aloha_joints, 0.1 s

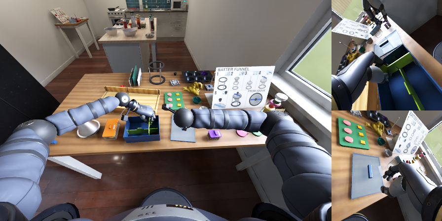R joints 68 30 -88 119 38 -113 121, 460 -120 126, 0 0 -100, 77 -64 0, 24, tips 15 28 124, 24 66 125, 7 66 126, -10 41 66, -22 39 59. L joints 64 40 -81 86 101 -52 -53, 530 102 71, 1 -5 -100, -8 100 -5, 0, tips 16 -40 124, 24 -52 126, 7 -53 125, -10 -43 56, -22 -42 51. Torso joints 769. Base. Head 0 49. Camera 126 0 638, 66 0 -75, 0 -100 0
[1.115, 0.698, -1.409, 1.499, 1.771, -0.914, -0.921, 0.00, 0.016, -0.040, 0.124, 0.024, -0.052, 0.126, 0.007, -0.053, 0.125, -0.010, -0.043, 0.056, -0.022, -0.042, 0.051, 1.189, 0.527, -1.532, 2.079, 0.669, -1.974, 2.120, 0.25, 0.015, 0.028, 0.124, 0.024, 0.066, 0.125, 0.007, 0.066, 0.126, -0.010, 0.041, 0.066, -0.022, 0.039, 0.059, 0.769, 0.000, 0.000, 0.000, -0.002, 0.849]

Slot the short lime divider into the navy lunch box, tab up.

[1.098, 0.684, -1.409, 1.469, 1.780, -0.916, -0.941, 0.00, 0.017, -0.053, 0.119, 0.022, -0.045, 0.123, 0.006, -0.047, 0.122, -0.010, -0.044, 0.056, -0.021, -0.041, 0.052, 1.190, 0.528, -1.531, 2.077, 0.670, -1.972, 2.117, 0.25, 0.015, 0.027, 0.124, 0.024, 0.066, 0.126, 0.007, 0.067, 0.126, -0.010, 0.041, 0.066, -0.022, 0.039, 0.059, 0.768, 0.000, 0.000, 0.000, -0.002, 0.849]
